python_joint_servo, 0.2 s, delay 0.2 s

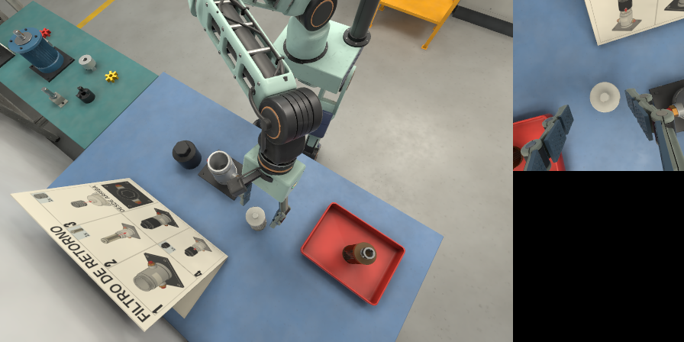R joints 30 54 85 94 -73 76 -110, 595 164 170, 34 -3 -94, -11 -99 0, 76. Torso joints 289. Camera 673 250 721, -26 -24 -93, -52 85 -8
arm.servo_j([0.519, 0.949, 1.484, 1.633, -1.277, 1.332, -1.921])
arm.gripper.move(0.076)
torso.move(0.289)

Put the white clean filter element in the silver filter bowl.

arm.servo_j([0.537, 0.968, 1.453, 1.673, -1.305, 1.286, -1.905])
arm.gripper.move(0.072)
